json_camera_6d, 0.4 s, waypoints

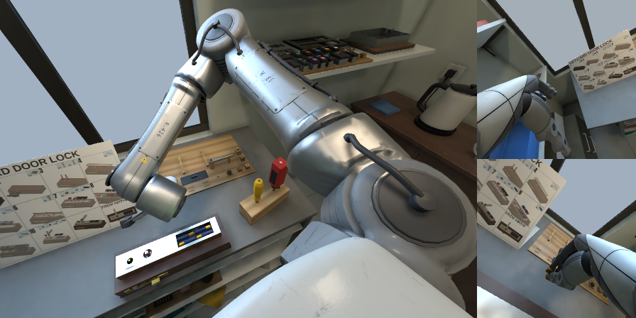R -215 145 591, -3 66 75, -42 -69 59, 2, tips 17 42 134, 25 60 135, 7 59 135, -11 46 60. L -619 228 50, 0 70 72, 63 56 -54, 104, tips 9 10 133, 25 -112 135, 7 -113 135, -11 -113 131. Base. Head -39 46. Camera 662, 0 -70 -72
{"right": {"position": [-0.215, 0.145, 0.591], "rotation": [-0.908, 0.299, -0.294, -0.419, -0.688, 0.593], "gripper": 0.002, "thumb": [0.017, 0.042, 0.134], "index": [0.025, 0.060, 0.135], "middle": [0.007, 0.059, 0.135], "ring": [-0.011, 0.046, 0.060]}, "left": {"position": [-0.619, 0.228, 0.050], "rotation": [0.778, -0.450, 0.438, 0.628, 0.558, -0.542], "gripper": 0.104, "thumb": [0.009, 0.010, 0.133], "index": [0.025, -0.112, 0.135], "middle": [0.007, -0.113, 0.135], "ring": [-0.011, -0.113, 0.131]}, "base": [0.000, 0.000, 0.000], "head": [-0.678, 0.800]}

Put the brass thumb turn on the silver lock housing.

{"right": {"position": [-0.267, 0.202, 0.521], "rotation": [-0.904, 0.306, -0.298, -0.427, -0.685, 0.590], "gripper": 0.000, "thumb": [0.019, 0.061, 0.126], "index": [0.023, 0.051, 0.131], "middle": [0.006, 0.051, 0.130], "ring": [-0.011, 0.046, 0.061]}, "left": {"position": [-0.619, 0.228, 0.050], "rotation": [0.779, -0.450, 0.437, 0.628, 0.560, -0.541], "gripper": 0.104, "thumb": [0.009, 0.010, 0.133], "index": [0.025, -0.112, 0.135], "middle": [0.007, -0.113, 0.135], "ring": [-0.011, -0.113, 0.131]}, "base": [0.000, 0.000, 0.000], "head": [-0.678, 0.800]}
